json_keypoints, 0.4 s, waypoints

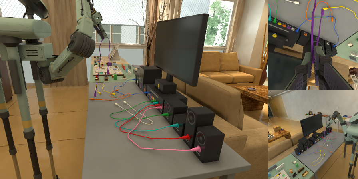R 548 103 475, 50 29 -82, -51 86 0, 3. Base. Camera 481 -1053 487, 23 92 -32, 97 -23 4
{"arm": {"points": [488.4, 67.9, 573.7, 553.8, 92.8, 475.5, 541.9, 113.0, 475.5]}, "base": [0.0, 0.0, 0.000]}

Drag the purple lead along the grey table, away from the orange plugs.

{"arm": {"points": [444.2, -52.2, 536.8, 507.3, -43.6, 434.6, 501.0, -23.9, 434.5]}, "base": [0.1, 0.0, 0.000]}
